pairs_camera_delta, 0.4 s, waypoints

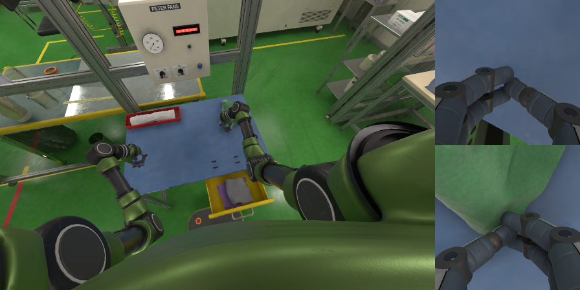R 56 -109 1005, 0 46 89, 93 32 -17, 0, tips 0 1 143, 12 2 145, -12 3 145. L -411 93 806, 0 47 88, 70 -63 34, 0, tips 0 5 144, 12 -3 146, -12 -3 146. Base. Camera 1654, 0 -47 -88

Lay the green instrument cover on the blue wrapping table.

R: position x=-36 y=+40 z=-18 rotation rx=-0.6 ry=+0.2 rz=+0.5 thumb thumb_x=+0 thumb_y=+18 thumb_z=-11 index index_x=+0 index_y=-15 index_z=-8 middle middle_x=+0 middle_y=-14 middle_z=-7 | L: position x=+0 y=+0 z=+0 grip=+1 thumb thumb_x=+0 thumb_y=-1 thumb_z=-1 index index_x=+0 index_y=+1 index_z=+0 middle middle_x=+0 middle_y=+1 middle_z=+0 | base forward=+0 left=+0 turn_left=+0.0
